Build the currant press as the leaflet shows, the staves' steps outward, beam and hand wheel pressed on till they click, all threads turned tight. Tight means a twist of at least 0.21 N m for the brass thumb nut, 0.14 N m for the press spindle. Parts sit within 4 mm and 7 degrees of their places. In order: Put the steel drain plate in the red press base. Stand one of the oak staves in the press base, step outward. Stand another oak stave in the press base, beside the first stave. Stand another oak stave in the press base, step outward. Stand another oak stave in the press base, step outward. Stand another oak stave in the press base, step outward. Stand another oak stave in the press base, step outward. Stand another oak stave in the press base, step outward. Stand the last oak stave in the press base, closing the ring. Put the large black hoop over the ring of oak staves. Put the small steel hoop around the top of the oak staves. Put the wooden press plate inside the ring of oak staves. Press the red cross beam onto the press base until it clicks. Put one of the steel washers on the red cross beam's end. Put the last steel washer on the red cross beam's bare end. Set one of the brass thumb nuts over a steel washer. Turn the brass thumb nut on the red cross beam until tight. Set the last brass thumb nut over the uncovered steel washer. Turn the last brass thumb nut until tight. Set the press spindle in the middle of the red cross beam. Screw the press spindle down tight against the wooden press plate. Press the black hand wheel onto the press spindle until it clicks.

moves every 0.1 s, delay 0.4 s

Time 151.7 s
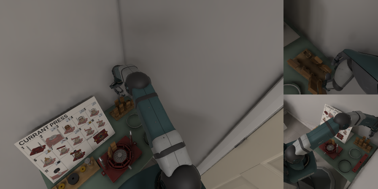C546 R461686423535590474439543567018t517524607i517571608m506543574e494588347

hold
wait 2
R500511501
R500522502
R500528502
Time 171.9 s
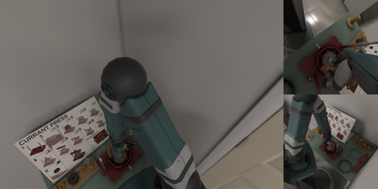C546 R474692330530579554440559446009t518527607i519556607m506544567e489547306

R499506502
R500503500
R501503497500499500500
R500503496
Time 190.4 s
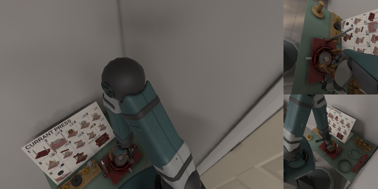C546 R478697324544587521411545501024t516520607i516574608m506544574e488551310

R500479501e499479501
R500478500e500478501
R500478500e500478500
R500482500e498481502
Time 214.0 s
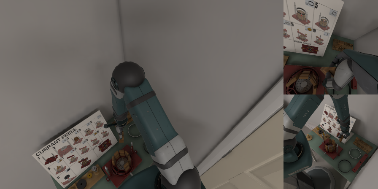C546 R464706350506585448482552583008t518527607i519556608m507545567e488565330

R502508453496507498500
R501526462497505498500
R500542478
R500549491
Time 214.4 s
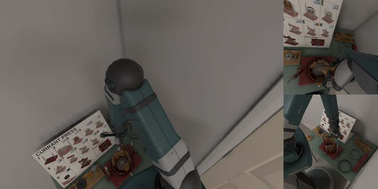C546 R466700328498583444496556583008t518527607i519556608m507545567e487556319

R501546498500501500500
R501537500
R500525500
R500514500
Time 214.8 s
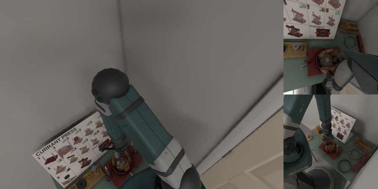C546 R466712315497581441502559581008t518527607i519556608m507545567e478562317

R500506501
hold
hold
hold
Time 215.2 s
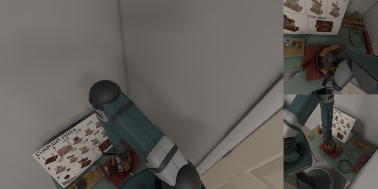C546 R466726314496581441503559581008t518527607i519556608m507545567e470578323

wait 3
R499503499501496501500
R498506499502493502500
R498506499502495502500
R500504500
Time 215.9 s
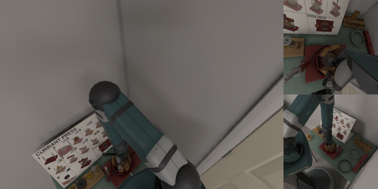C546 R466727315496581441502559581008t518527607i519556608m507545567e469579324

R502503502
R504503503500502500500
R503503503
R502503502
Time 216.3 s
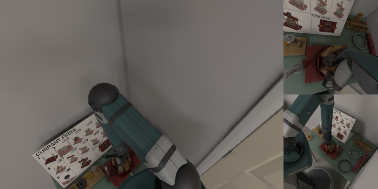C546 R466729314498582443496557582008t518527607i519556608m507545567e468581324

R500503500
R498504497500499500500
R497505494501498502500
R496506492503497503500
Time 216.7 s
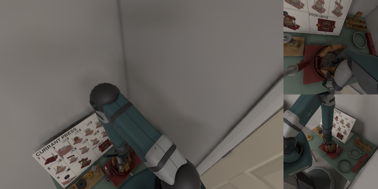C546 R467730315497582443497557582008t518527607i519555608m507545567e468583326

R496504490503497504500
R497502490503497504500
hold
hold
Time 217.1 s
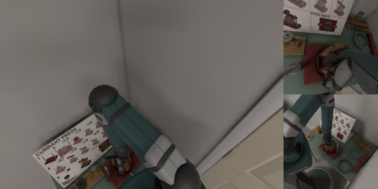C546 R466732314497583444495556583009t517526607i519556608m507544567e467584325

hold
hold
R499500497
hold
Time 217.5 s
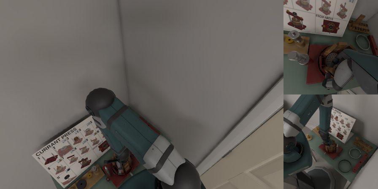C546 R465733312495584447490553584010t518526608i519557608m507544567e464586323

hold
hold
Rt498503498i500496499
Rt499501499i500498500
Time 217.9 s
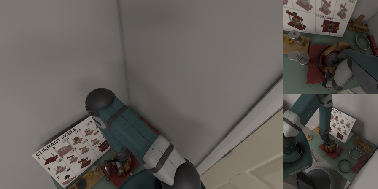C546 R465733312495584447490553584010t518526608i519557608m507544567e464586323

Rt500499500i500501500
Rt500497500i500502500
Rt500495500i500505500
Rt497489500i498517499m500500503
Rt499494499i498515500m500499505
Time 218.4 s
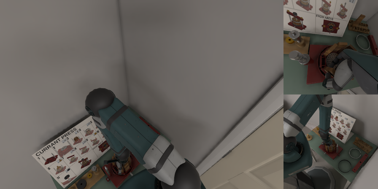C546 R465733312495584447490553584010t517526608i519557608m507544567e464586323

Rt499500499i498510500m500500506
hold
Rm500500503
hold
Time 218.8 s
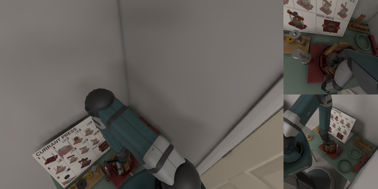C546 R465733311495584446490553584023t516518608i518568607m507544568e464586323

hold
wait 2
R500493500
R500483500
R501469500
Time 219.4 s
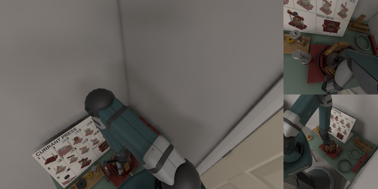C546 R465733311495584446490553584024t516520607i516574608m507543574e464586323

R500460503
R498459514501498500500
R495465528502496500500t501504499i501497500
R493479541502494499500t500501499i500498499m500500499
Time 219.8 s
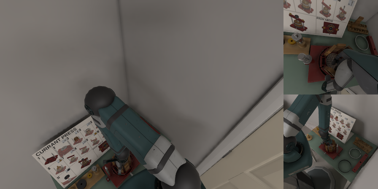C546 R465728311495584447490553584024t516520607i516574608m507543574e465583322

R492493550502492499500t501503499i500497500m499500500
R491503553503490499500t500500499i500498500
R491506554503490499500t500501500i500499500m500500501
R491507554503489499500t500501500i500498500m500500499
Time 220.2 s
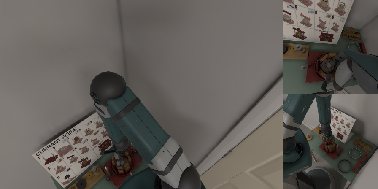C546 R463712319497585448487551585021t516521607i517572608m507543574e475566319

R492507554503488499500t500500501i500500501m500500501
R492507554504487499500t500501500i500501500
R492507554504486499500i500501500m500500501
R492507554504486498500
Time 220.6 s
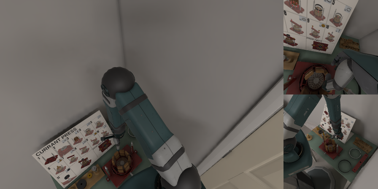C546 R460713341506587452476548584019t516523606i517570607m506543574e481567326

R492506553504486498500
R492506553504486498500
R492506551504486498500t500499500
R493506544503487498500
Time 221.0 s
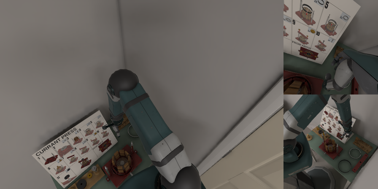C546 R456717364517589458461545580018t516524606i517570608m506543575e483575334

R495506535503490499500
R497504523502493499500
R498503513501496500500
R499504507501498500500
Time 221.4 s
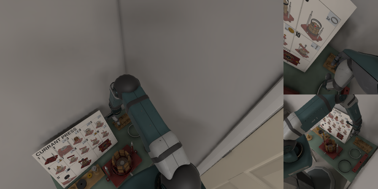C546 R453719386527590466447543573018t516524606i517570608m506543575e484586341

R499505505501499500500
hold
R500501501
hold
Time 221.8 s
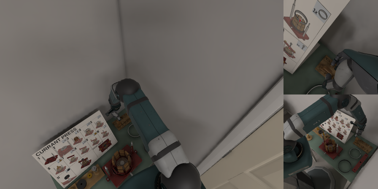C546 R452721395532590471441543568019t516523606i517570608m506543575e485593344

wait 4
R501511498
R502522498
R502528498500501500500
R501528499
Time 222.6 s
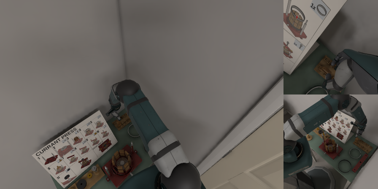C546 R452722396532590471440542568019t516523606i517570608m506543575e485595344

R501524500
R500518500
R500509500
R500503500
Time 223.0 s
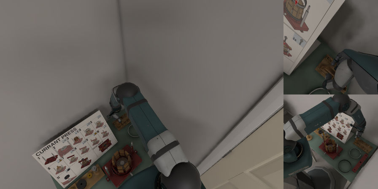C546 R453730395532590471441543568019t516523606i517570608m506543575e484601346

hold
Rt501504500i501495500
hold
Rt501504500
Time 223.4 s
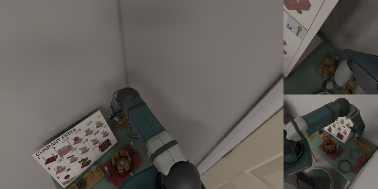C546 R453737395531590471441542569019t516523606i517570608m506543575e484608346

Rt500503500i500495500
Rt500497500i500495500
Ri500495500
Ri501495500
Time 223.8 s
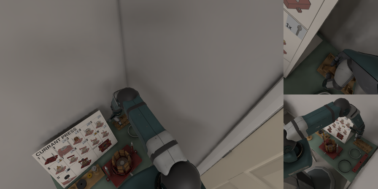C546 R453737395531591471441542569014t517526606i518566608m506543575e484608347

Ri501495500
Ri501495500
Ri500495500
Ri500495500
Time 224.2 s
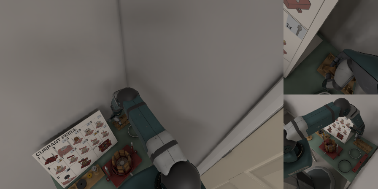C546 R453737395531591471441542569013t517524606i518561608m506543575e484608347

Rt500501500i500499499
Rt500504499i501498498m500500498
Rm500500497
Ri500497499m500500497
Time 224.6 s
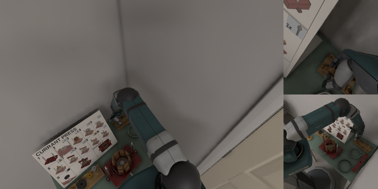C546 R453737395531591471441542569012t517523606i519556608m506543575e484608347

R499500501m500500497
R499500502m500500497
R499500501m500500497
hold
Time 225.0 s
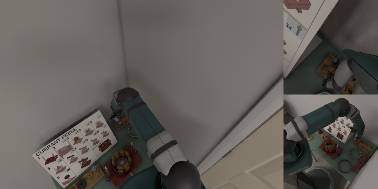C546 R453737396531591471441542569009t517526606i519556608m506543572e484608347

Rm500500497
hold
hold
R500495500
R500489500
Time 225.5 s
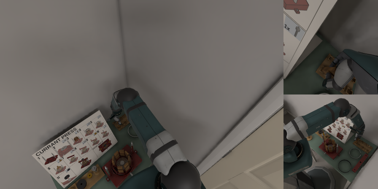C546 R452737396531591471441542569009t517526606i519555608m506544569e484608347

R501483500
R501479497500502500500
R502476486498510501500
R504474472496520503500
R506475461494527503500
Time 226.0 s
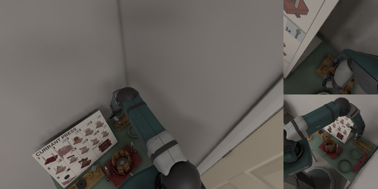C546 R452735396531591471441542569009t517526606i519555608m506544567e484606346

R507477455494531504500
R507479453494532503500
R508479453494531503500
R507480452494530502500
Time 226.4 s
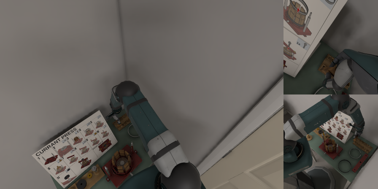C546 R453726390525590465450543575009t518526606i519555608m506544567e484594344

R507480451494530502500
R507480450494530502500
R507480449494529501500
R506480449494528501500
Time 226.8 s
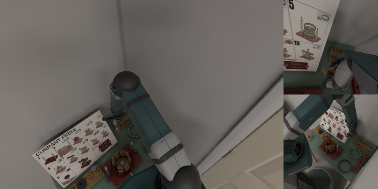C546 R455716370500588452485547587009t518526606i519555608m506544567e485578337

R506481449495527500500
R505482448495525500500
R505487448495523499500
R504505453496520499500
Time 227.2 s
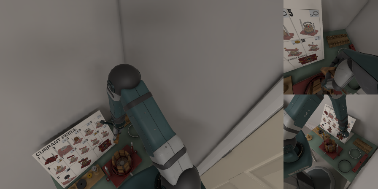C546 R457708349476583450520554582009t518526606i519555608m506544567e485565327

R502525462497516499500
R500542478498509499500
R500549492
R500545498
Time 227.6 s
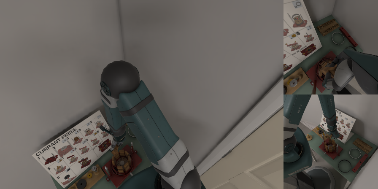C546 R459700328458580457547559565009t518526606i519555608m506544567e484556315

R501535500
R501523500
R500513501
R500506500
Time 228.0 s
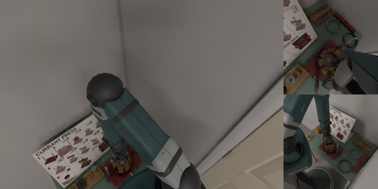C546 R459715318453579462557561556009t518526606i519555608m506544567e472568317

hold
hold
hold
hold
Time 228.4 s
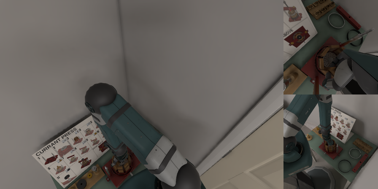C546 R459726317453579461557561556009t518526606i519555608m506544567e467579321

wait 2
R500504502501497501500
R500507504502494502500
R501507503502495502500
R501504501
R503503499500500500500
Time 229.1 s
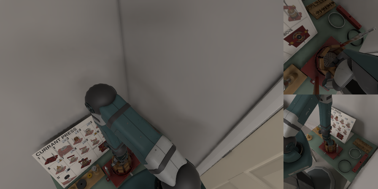C546 R459727317453579461557561556009t518526606i519555608m506544567e466580321

R505503499
R505503500500501500500
R503503501
R499503500t498501499m500500499
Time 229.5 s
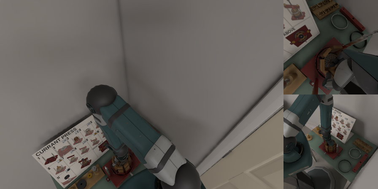C546 R459729318453579461552560560009t518526606i519555608m506544567e466583323

R496504499499499499500
R493505498497497496500
R491505497494495492500
R490504495492495490500
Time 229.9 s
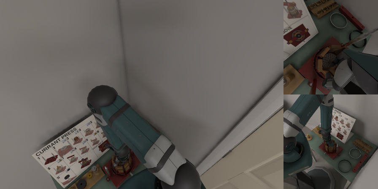C546 R461731318453579461553560560009t518526606i519555608m506544567e466584324

R491503494492495490500
R494502496495497494500
hold
hold
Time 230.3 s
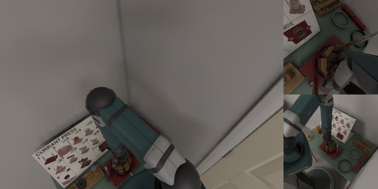C546 R459733317459580456554560559009t516525606i519555607m506544566e465585323

hold
hold
hold
hold
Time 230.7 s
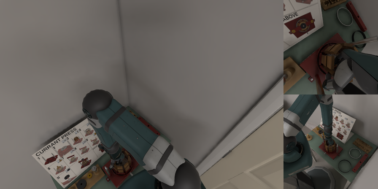C546 R456733315469580448557559557012t516524607i519557607m506544566e463586321

Rt500503498i501496500
Rt500501499i500498500
Rt500499500i500501500
Rt499497500i499502500
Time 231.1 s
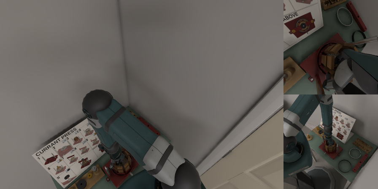C546 R456733315469580448557559557012t516524608i519557607m506544566e463586321

Rt499495500i499505500
Rt499491500i498515500m500500502
Rt500496499i498513500m500499505
Rt501502499i499509500m500500506
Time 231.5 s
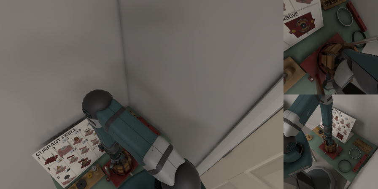C546 R456733315469580448557559557013t517523608i518558607m506544566e463586321

Rt501505498m500500505
Rt501504499m500500504
hold
hold
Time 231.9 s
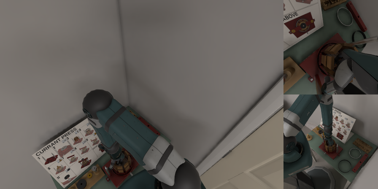C546 R456733316469580448557559557026t516516607i517571607m506543569e463586321

hold
hold
R500484500
R501467500
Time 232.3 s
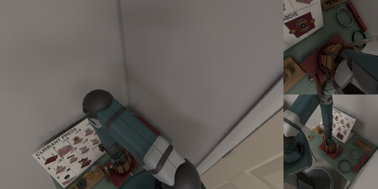C546 R456733316469580448557559557022t517521606i517572607m506543574e463586321

R504454500
R511452500500502500500
R528464501500507499500
R545480503499512499500
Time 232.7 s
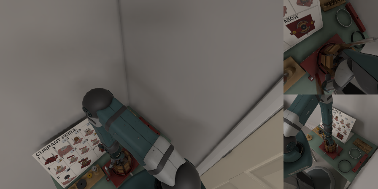C546 R457729315469580448557559557022t517521606i517572607m506543574e464584320

R553494508499516500500
R554502513500519500500
R551506519500522500500
R546507524500523500500
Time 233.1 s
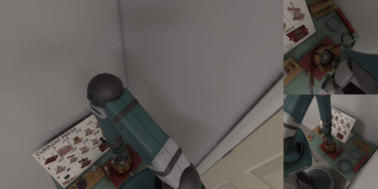C546 R464712316465580451560559553022t517521606i517572607m506543574e473566317

R535506524500520500500
R524505521500515500500
R511504512500509500500
hold
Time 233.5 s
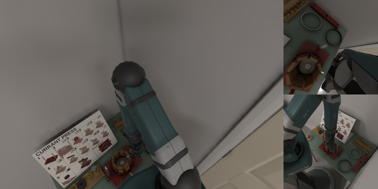C546 R486713323453580462573559534022t517521606i517572607m506543574e488565330

hold
hold
hold
hold
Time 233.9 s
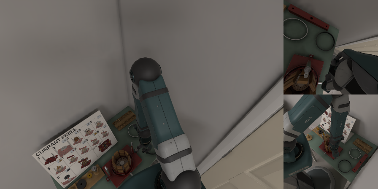C546 R495715330446580472578559519022t517521606i517572607m506543574e501567338

Rt500499502i500503502m500500501
Rt500490510i499515506m499504512
Rt500473514i501536506m498527534
Rt500456507i504547500m498565538
Rt498453491i505541493m499579521
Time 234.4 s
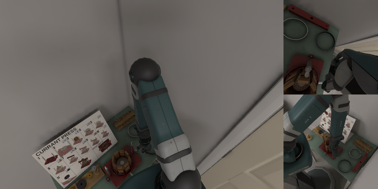C546 R495715330446580472578559520022t517521606i517572607m506543574e501567338

Rt496468487i504524492m500558502
Rt498484490m500531492
Rt500492494m500512495
Rt501497496
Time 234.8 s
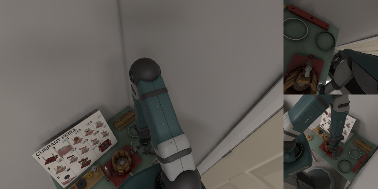C546 R495715330446580472578559520096t517488620i518614614m504583615e501567338

Rm500502499 B498500504
B491500516
B481499534
R500499498500500500500 B471499551
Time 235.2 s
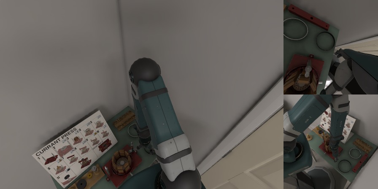C546 R495715330446580472578559520096t515464608i521630607m504629609e501567338

B464498562
B461498568
R500500499 B461498569
B463498564
